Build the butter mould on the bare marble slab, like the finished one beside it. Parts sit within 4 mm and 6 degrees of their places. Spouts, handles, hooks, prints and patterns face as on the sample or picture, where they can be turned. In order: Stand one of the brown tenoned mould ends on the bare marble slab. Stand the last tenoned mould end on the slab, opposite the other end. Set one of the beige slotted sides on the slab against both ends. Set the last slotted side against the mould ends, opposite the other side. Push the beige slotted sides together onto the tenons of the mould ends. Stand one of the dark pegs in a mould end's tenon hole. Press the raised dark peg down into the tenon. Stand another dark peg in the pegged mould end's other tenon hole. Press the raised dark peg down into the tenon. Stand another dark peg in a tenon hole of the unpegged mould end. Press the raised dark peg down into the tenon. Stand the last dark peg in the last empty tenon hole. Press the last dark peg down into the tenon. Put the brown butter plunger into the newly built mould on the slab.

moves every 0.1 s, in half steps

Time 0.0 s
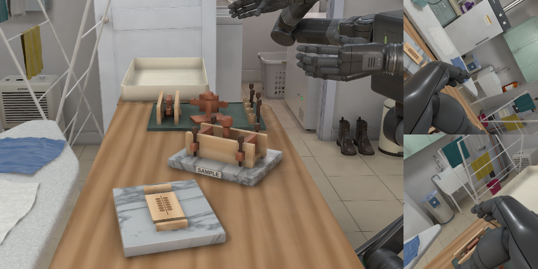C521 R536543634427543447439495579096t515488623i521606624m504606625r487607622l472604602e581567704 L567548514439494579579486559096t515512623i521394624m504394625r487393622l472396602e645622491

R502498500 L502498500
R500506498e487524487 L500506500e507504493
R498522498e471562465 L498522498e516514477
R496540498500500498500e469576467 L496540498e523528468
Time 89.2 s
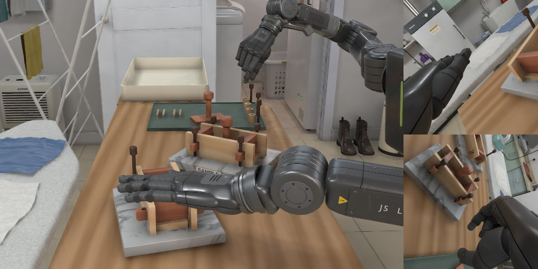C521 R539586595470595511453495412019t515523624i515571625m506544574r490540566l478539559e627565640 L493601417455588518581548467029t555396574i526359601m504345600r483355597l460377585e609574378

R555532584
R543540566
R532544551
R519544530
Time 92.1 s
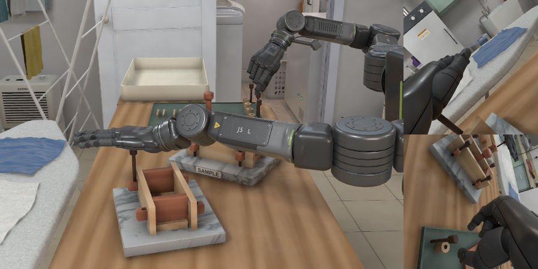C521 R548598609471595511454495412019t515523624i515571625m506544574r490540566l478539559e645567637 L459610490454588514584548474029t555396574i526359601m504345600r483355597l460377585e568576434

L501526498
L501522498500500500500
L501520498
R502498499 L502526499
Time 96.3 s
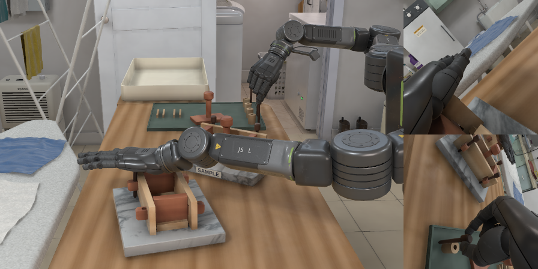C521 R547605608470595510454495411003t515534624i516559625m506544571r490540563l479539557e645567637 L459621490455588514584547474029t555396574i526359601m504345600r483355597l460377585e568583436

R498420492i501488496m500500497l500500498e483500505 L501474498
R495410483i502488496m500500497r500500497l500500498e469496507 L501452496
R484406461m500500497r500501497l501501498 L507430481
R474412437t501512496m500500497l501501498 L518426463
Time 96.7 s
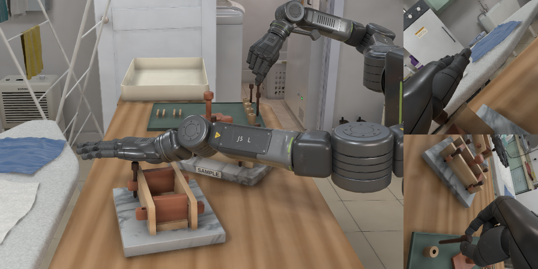C521 R545588605470595510454495411003t515534624i516559625m506544568r490540560l479540554e639567638 L460613489454588513584547473029t555396574i526359601m504345600r483355597l460377585e568578433

R464428415m500500497r500501498l500501498 L531436436500502500500
R458444402 L541450414500504500500
R455458394500502500500m500500497r500501498l500501498 L547464400502504499500e540478398
R455468394 L548476398502504499500e548482402
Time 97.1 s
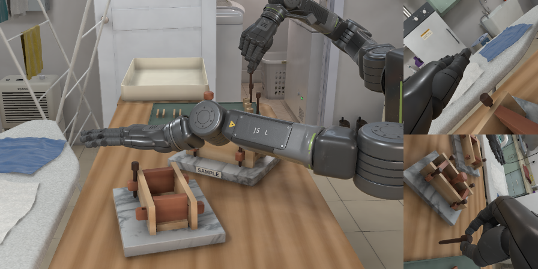C521 R538577588471595511454496411003t515534624i516559625m506544565r490541557l479541552e620565640 L466603475454588514583548472029t555396574i526359601m504345600r483355597l460377585e574573416

R454476391 L550486397e555486406
R454482391t502512497m500501499r499501499 L552492396500504500500e555492414
R454486389 L552496396e561492419
R454488389 L551496394502504499500
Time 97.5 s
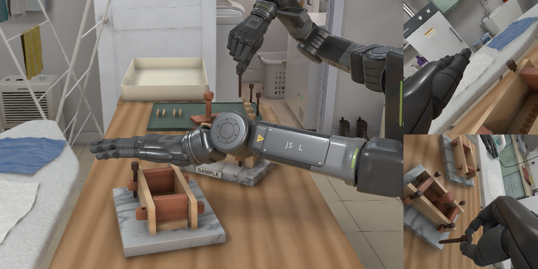C521 R528573567471595511453496412003t515534624i516559625m506545563r490542556l479542551e590570635 L476601455454588515582548470029t555396574i526359601m504345600r483355597l460377585e585571398

R454492389e368514429 L551498394502504499500
R454494389 L550498395500504500500
R454496391 L549498401500504500500
R454498391 L545496407
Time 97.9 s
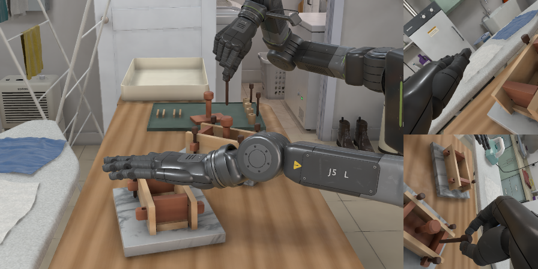C521 R518572545471595511453496412003t515534624i516559625m506545563r490542556l479542551e566572620 L485601434454587517582549469029t555396574i526359601m504345600r483355597l460377585e598571385

R454502391 L540498419
R454504389 L535498431500502500500
R454506391498502501500 L527500446
R455506393 L521498460500502500500
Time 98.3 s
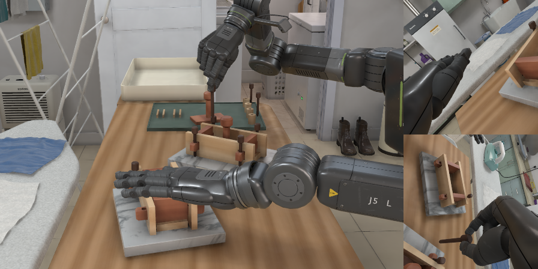C521 R509573523472595511453496412003t515534624i516559625m506545563r490542556l479542551e551571601 L492601420455587518581549468029t555396574i526359601m504345600r483355597l460377585e607573379

R455510393 L512498478e511500495
R453514393
R456520396
R459528406
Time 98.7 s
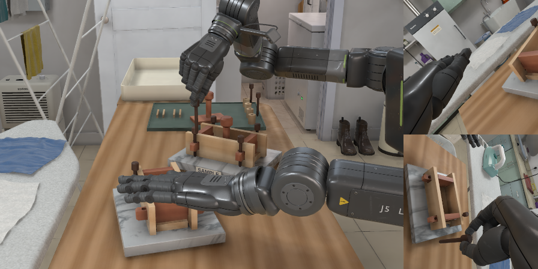C521 R499576502472595511452496412003t515534624i516559625m506545563r490542556l478542551e542570583 L493601417455587518581549467029t555396574i526359601m504345600r483355597l460377585e609573378

R465534421
R473538439
R483542465
R493538483
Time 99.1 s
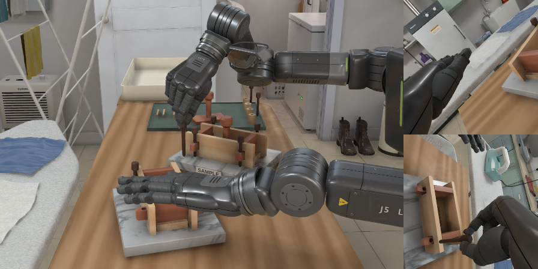C521 R494583489472595511453496412003t515534624i516559625m506545563r490542556l479542551e540573572 L493601417455587518581549467029t555396574i526359601m504345600r483355597l460377585e609573378

R499524496
hold
hold
R501498504
hold
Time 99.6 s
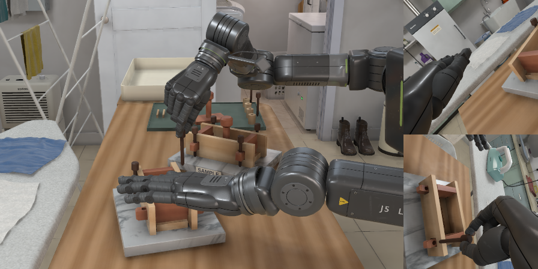C521 R493587488471595510453495412003t515534624i516559625m506545563r490542556l479542551e540575572 L493601417455587518581549467029t555396574i526359601m504345600r483355597l460377585e609573378

hold
hold
R504498505 L504496505
R504498507
L504496505
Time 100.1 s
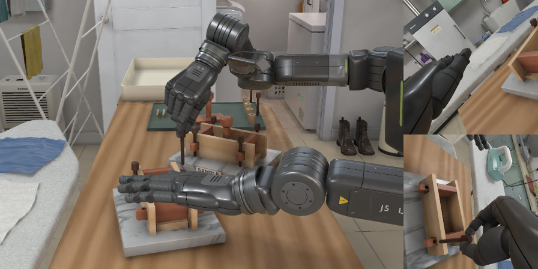C521 R493587489471595510453495412003t515534624i516559625m506545563r490542556l479542551e540575572 L494601417455587518581549468029t555396574i526359601m504345600r483355597l460377585e609573378

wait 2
L501498502
hold
R502502501501500502500
R502506499e499498502
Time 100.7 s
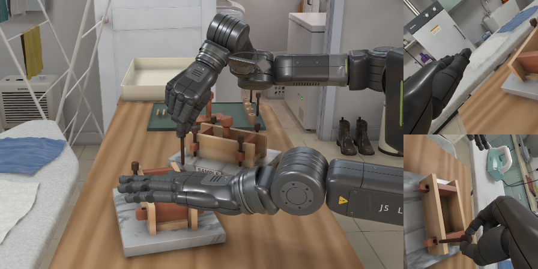C521 R494587489471595511453495412003t515534624i516559625m506545563r490542556l479542551e540575572 L493601417455587518581549467029t555396574i526359601m504345600r483355597l460377585e609573378

R502510499501500504500
R500510500
R500510500
R498510501
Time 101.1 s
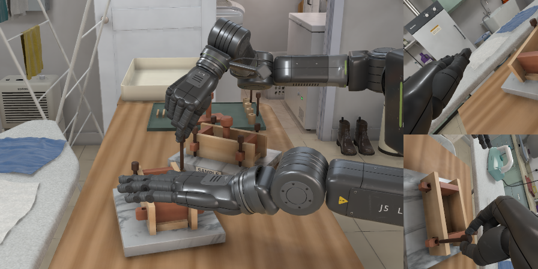C521 R493590488469595511453495412003t515534624i516559625m506545563r490542556l479542551e540575573 L493601417455587518581549467029t555396574i526359601m504345600r483355597l460377585e609573378

R498510501
R498510501
R501508502
R501508502
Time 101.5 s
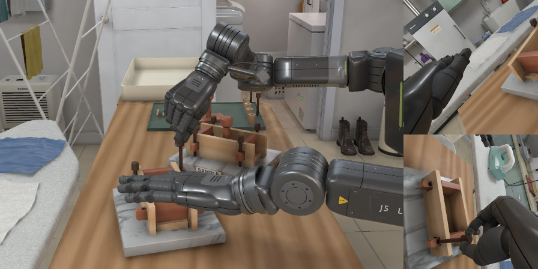C521 R493592488469595511453495412003t515534624i516559625m506545563r490542556l479542551e540577573 L493601417455587518581549467029t555396574i526359601m504345600r483355597l460377585e609573378

R501506502
R501508502
R501506502
R503506503
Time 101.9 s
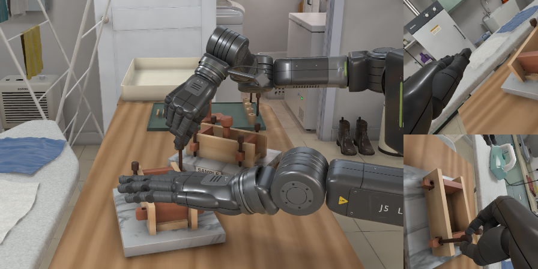C521 R493594488469595511453495412003t515534624i516559625m506545563r490542556l479542551e540578573 L493601417455587518581549467029t555396574i526359601m504345600r483355597l460377585e609573378

R503504503
hold
R501498502
hold
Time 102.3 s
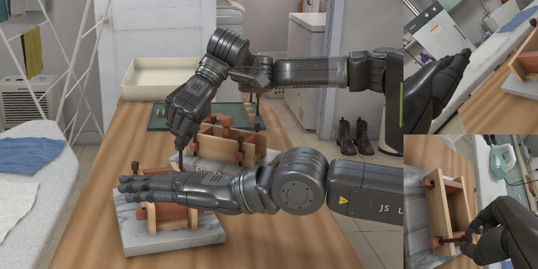C521 R493594488469595511453495412003t515534624i516559625m506545563r490542556l479542551e540578574 L494601417455587518581549467029t555396574i526359601m504345600r483355597l460377585e609573378

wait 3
Rr500501500
Rt502512496
Rt501506498i501495498
Rt500499500i500501500r500499500
hold
Rt500498500i500501500
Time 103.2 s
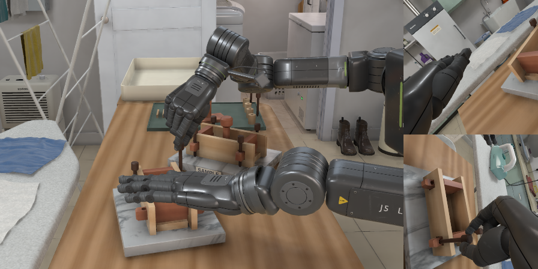C521 R493594488469595511453495412006t515533624i516561626m506545563r490542556l479542551e540578573 L493601417455587518581549467029t555396574i526359601m504345600r483355597l460377585e609573378

Rt500498500i500502500
Rt500497500i499503500
Rt500492500i499509500m500500503r500499502l500498502
Rm500499506r500499506l501498505
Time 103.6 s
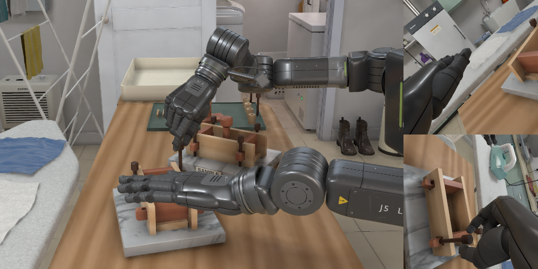C521 R493594488469595511453495412014t515527624i515567626m506545564r490541557l478540552e540578574 L493601417455587518581549467029t555396574i526359601m504345600r483355597l460377585e609573378

Rm500498508r500499505l500499504
Rm500499504l500499503
Rt500499500m500500502r500500502l500500502
Rm500500502r500500502
R502484501r500500502l500500502
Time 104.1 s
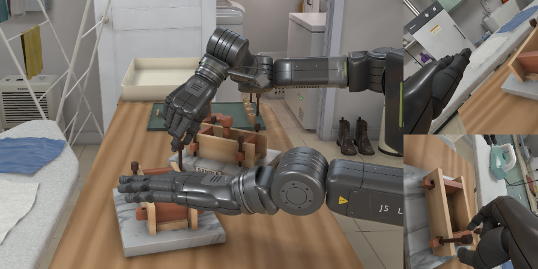C521 R493594488469595511453495412019t515524624i515571626m506544571r490540563l478540557e540578574 L493601417455587518581549467029t555396574i526359601m504345600r483355597l460377585e609573378

R503460503m500500502r500500502
R511448524500502500500m500500502r500500502l500500502
R523452554500506500500m500500502r500500502
R534466584500510500500m500500502l501500501
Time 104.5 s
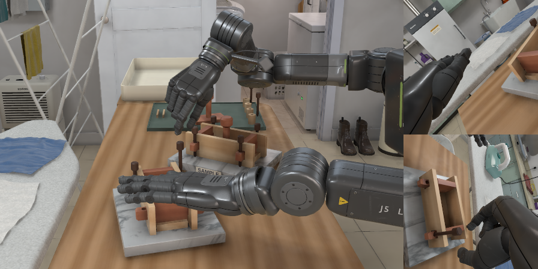C521 R495585494469594512451495413019t515524624i515571626m506543573r490540565l478539559e540574576 L493601417455587518581549467029t555396574i526359601m504345600r483355597l460377585e609573378

R542476602500510500500r500500501
R544484610500510500500
R545488612500512500500
R544490610499512498500
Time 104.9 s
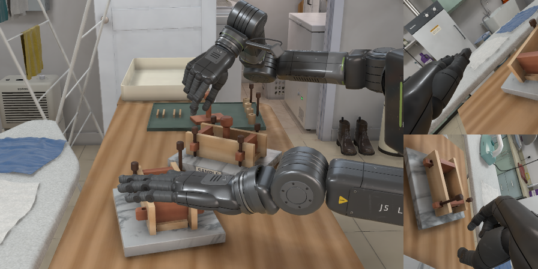C521 R503582515470594514444494417019t515524624i515571626m506543574r490540566l479539559e546575593 L493601418455587518581549467029t555396574i526359601m504345600r483355597l460377585e609573378

R546492609501512498500e553496593
R546494609501510498500
R546496609499510498500
R544496610499512498500
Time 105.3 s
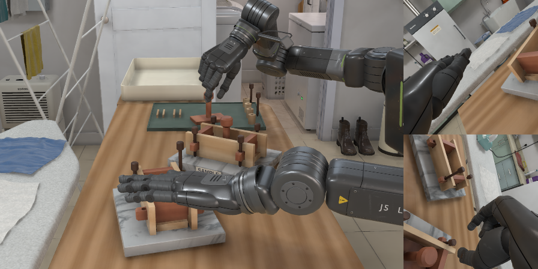C521 R512582537472595515438494422019t515524624i515571626m506543574r490540566l479539559e558575612 L493601418455587518581549467029t555396574i526359601m504345600r483355597l460377585e609573378

R544496610500512500500
R546496609502512499500
R546498609502512499500
R546498609499512498500
